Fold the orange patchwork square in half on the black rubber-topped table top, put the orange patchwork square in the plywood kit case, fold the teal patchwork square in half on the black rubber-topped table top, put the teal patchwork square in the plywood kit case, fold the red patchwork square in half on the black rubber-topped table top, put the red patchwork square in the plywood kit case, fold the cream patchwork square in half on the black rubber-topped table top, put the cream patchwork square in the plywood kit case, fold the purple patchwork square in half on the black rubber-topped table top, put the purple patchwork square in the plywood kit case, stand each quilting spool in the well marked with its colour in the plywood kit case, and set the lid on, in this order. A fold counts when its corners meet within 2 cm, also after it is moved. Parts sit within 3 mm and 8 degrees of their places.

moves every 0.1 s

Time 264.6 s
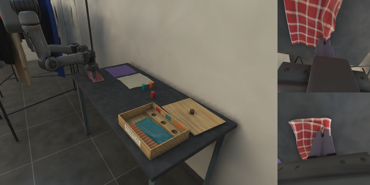C529 R402656594503600502417504445005e353594516 L377656631503600502417504445002e288594617

R487505492498500502500 L487505492498500503500
R489505493499500502500 L489504493498500502500
R489505493499500502500 L489504493499500502500
R489504493 L489504493
R492504494 L491504494
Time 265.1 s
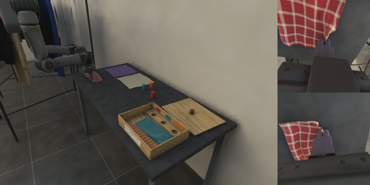C529 R396658590501600501417501445002e349594513 L371658627500600500417500445002e284594614

R492505494 L492504495
R490506493 L491505494
R490506494 L491505494
R491505494500500501510 L492504494499500500510
R492504495499500501509 L494502496
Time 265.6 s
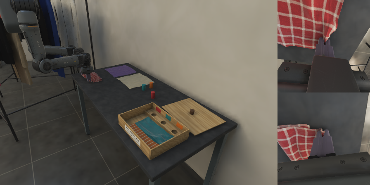C529 R392660587501600501417501445003e347595509 L367660624500600500417500445002e279595614

R493503496499500501519 L494501496500500500520
R494502496 L494500497
R496500497500500500519 L495500497500500500517
R496499497 L496500497
R496499497500500500524 L496500497500500500508
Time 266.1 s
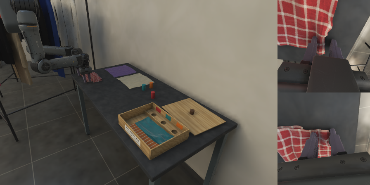C529 R389660585500600500417500445037e346595507 L364660622500600500417500445038e276595613

R495500497 L495500497
R495500497 L495500497
R494500496 L494499496
R492499495 L493499495
R491499494 L491499494
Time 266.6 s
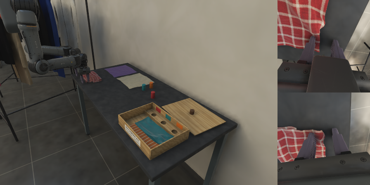C529 R385660583500600500417500445040e344594504 L361660620500600500417500445040e273594613

R491499494 L490499494
R491499494 L491499494
R491498495 L492498494
R494493496 L494494496
R498488498500500500503 L498489499500500500503
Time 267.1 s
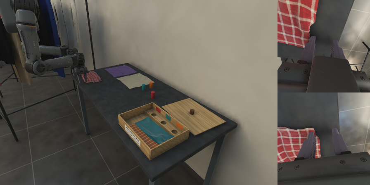C529 R381658580500600500417500445040e341594500 L357658617500600500417500445040e268594612

R501487500 L500486500
R502487501 L501487501
R508490506 L509490506
R517493512 L518492512500500501504
R527492518 L527491517
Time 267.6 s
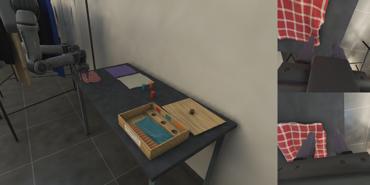C529 R386652584500600500417500445043e342594504 L362652621500600500417500445044e272594609

R531490520 L530491520500500500500
R530490520 L531491520
R529491519500500500503 L529491519
R526492517 L526491517500500500503
R521493514 L521493514
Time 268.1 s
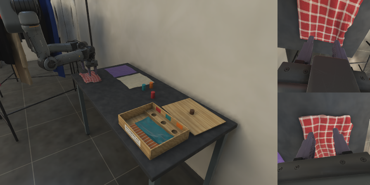C529 R402647594500600500417500445043e351594519 L378647631500600500417500445047e290594611

R512496508 L512496508
hold
hold
hold
hold
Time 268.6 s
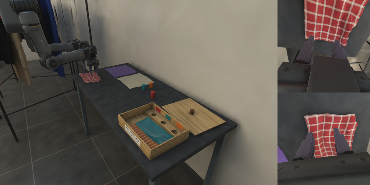C529 R404647596500600500417500445046e353593521 L380646632500600500417500445047e293594612

hold
R502508501 L502508501
R504516502 L505516503500500500497
R507520502 L508520504
R508521503 L509521504
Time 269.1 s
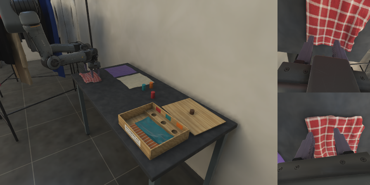C529 R406654596500600500417500445046e355593522 L382653634499600500417499445046e295593615

R507520502 L507520504
R504517502 L506517504
R503511501 L503512501
R501507501 L502507500
R500506500 L500505500
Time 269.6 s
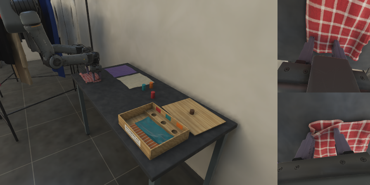C529 R408661597500600500417500445046e358592523 L384661635500600500417500445044e297592619

R500505500500500500497 L500504500
L500503500
hold
hold
R499503499
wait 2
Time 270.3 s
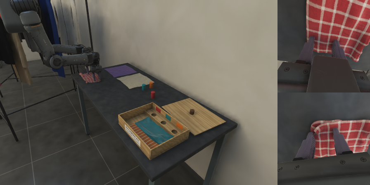C529 R408661597500600500417500445043e358592523 L384661635500600500417500445043e298592620

R499503499501500500490 L499502500500500500490
R499503499501500500490 L499502500500500500490
R499503499500500500500 L499502500500500500490
hold
hold
hold
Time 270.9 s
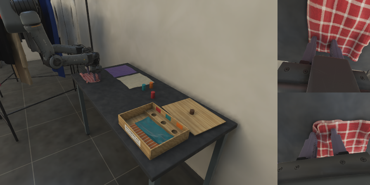C529 R408661597500600500417500445034e358592523 L385661635500600500417500445034e297592620

R499503499500500500490 L499502499500500500490
R499503499500500500490 L499502499500500500490
L498502499500500500490
hold
hold
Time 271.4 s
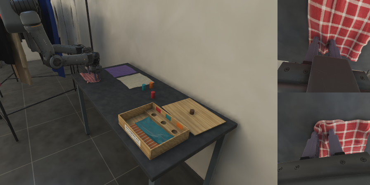C529 R408661597500600500417500445025e358592523 L385661635500600500417500445024e297592620

hold
R498503499500500500490 L499502500500500500492
R498503499500500500490
hold
hold
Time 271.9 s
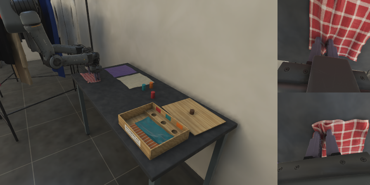C529 R408661597501600500417501445015e358592523 L385661635500600500417500445017e297592620

R499503499500500501493 L498502499499500500492
hold
hold
hold
R498502499500500500495 L499502500500500501495
R498502499500500500495
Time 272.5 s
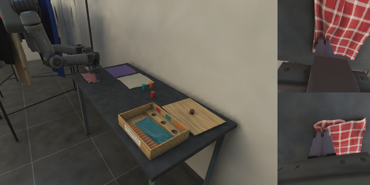C529 R408661598500600500417500445003e358592523 L385661635500600500417500445002e297592620

L499502499500500500500
hold
hold
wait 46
L498501500
R498502498
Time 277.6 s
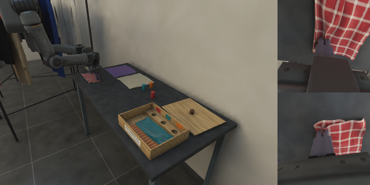C529 R408661598501600500417501445003e358592523 L384661635500600500417500445002e297592620

L499501499
hold
R498501498
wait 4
R499500499 L499499500
R499496500e500494500 L499495500e500494500
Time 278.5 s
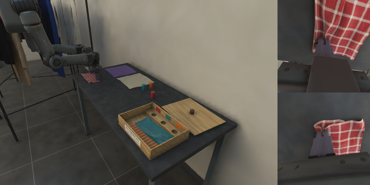C529 R408661597500600500417500445003e358592523 L384661635500600500417500445002e297592620

R500488500e500486501 L500487499e500486500
R501479501e500480500 L501479500e500480500
R501474501e499479500 L501474501e499479499
R500474500e499479500 L500475500e499479499
R499478500e500479500 L499478500e500479500
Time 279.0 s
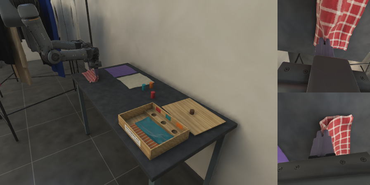C529 R408649597500600500417500445003e357583523 L384649635500600500417500445002e297583619

R500480500e501479500 L500480500e500479500
R501480500e501479500 L500480500e500479500
R501483500e501479500 L500483499e500479501
R500489500e501482500 L500489500e501482503
hold
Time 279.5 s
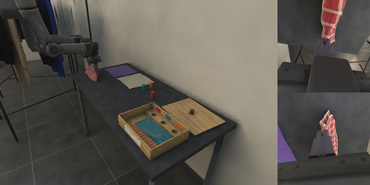C529 R408640597500600500417500445003e358571523 L384640635500600500417500445002e297571620

hold
hold
hold
R500500500
R500498500 L500498500
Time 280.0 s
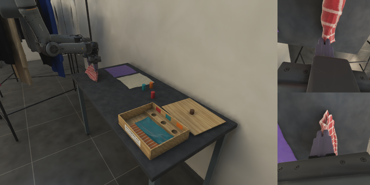C529 R408640597500600500417500445003e358571523 L384640635500600500417500445002e297571620

R499494499 L499494500
R499489499 L498489499
R499486499 L498486498
R498484499 L498484498
R498483499 L497484498
